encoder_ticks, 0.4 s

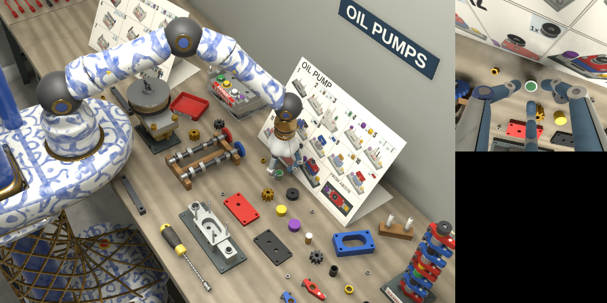R joints 18 63 -22 72 26 50 53, 554 -292 49, 0 1 -100, -17 -99 -1, 40, tips 0 -28 147, 24 14 146, -24 14 146. Torso joints 583. Base. Camera -128 -1040 1236, 37 56 -74, 84 -55 1
2257,2768,1798,2864,2348,2619,2655,40,0,-28,147,24,14,146,-24,14,146,583,0,0,2048

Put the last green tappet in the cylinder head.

2261,2794,1806,2856,2354,2599,2652,40,0,-28,147,24,14,146,-24,14,146,583,0,0,2048
